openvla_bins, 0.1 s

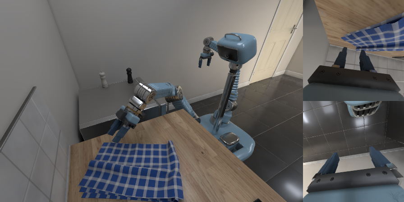R 521 -351 1358, 4 83 55, -91 26 -33, 94. L -157 145 573, -58 81 -2, 60 42 -68, 40. Camera 1405, -4 -83 -55

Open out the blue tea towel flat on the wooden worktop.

128 128 128 128 128 128 255 128 128 128 129 128 129 110
